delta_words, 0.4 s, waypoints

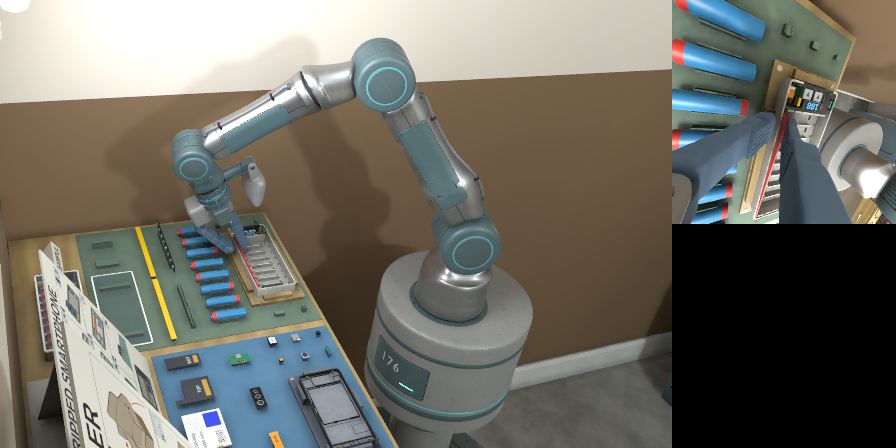R -87 923 1284, 37 90 22, 85 -42 32, 13. Base. Camera 958, 7 55 83, 99 -13 0

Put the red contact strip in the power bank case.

R right 1 up 16 near 7 tipnear 2 tipleft 3 B500500500
